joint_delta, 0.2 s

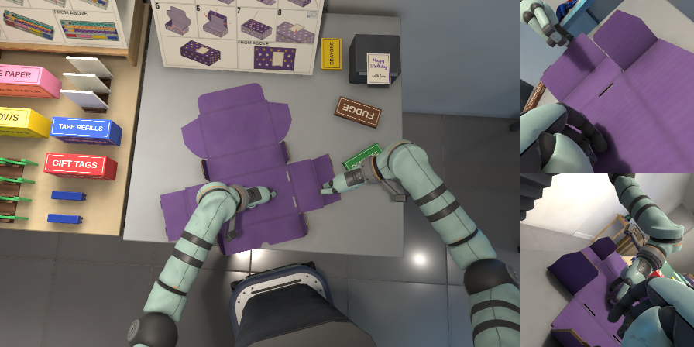R joints 25 36 -21 82 117 -89 -51, 434 -187 836, 1 24 -97, 1 97 24, 18, tips 15 18 88, 14 61 91, 5 36 62. L joints 39 13 -39 68 78 -71 -30, 460 -6 777, 1 1 -100, -14 99 1, 13, tips 12 -20 88, 15 -56 88, 5 -37 61. Torso joints 304. Base. Camera 350 17 1745, 18 -4 -98, -25 -97 0

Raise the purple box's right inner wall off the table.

R513491487531492512540491t496509497i500500501m500500500 L497492498481497512482503t501501503i499496503m500500500 T499 B500500500
